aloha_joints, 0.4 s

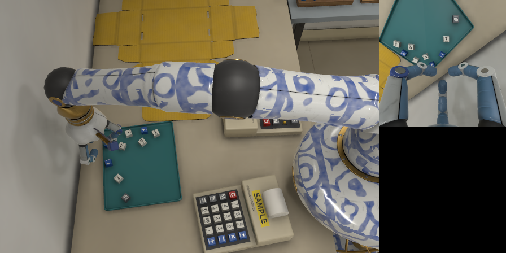R joints -4 67 -28 48 28 70 -35, 688 -72 122, 0 1 -100, 95 30 0, 25, tips 0 -21 132, 18 10 133, -18 10 133. Torso joints 592. Base. Camera 443 350 974, 2 -48 -88, -100 4 -4
[-0.075, 1.167, -0.493, 0.845, 0.490, 1.217, -0.616, 0.18, 0.000, -0.021, 0.132, 0.018, 0.010, 0.133, -0.018, 0.010, 0.133, 0.592, 0.000, 0.000, 0.000]

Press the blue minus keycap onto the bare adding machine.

[-0.071, 1.192, -0.484, 0.851, 0.492, 1.185, -0.620, 0.18, 0.000, -0.021, 0.132, 0.018, 0.010, 0.132, -0.018, 0.010, 0.132, 0.592, 0.000, 0.000, 0.000]
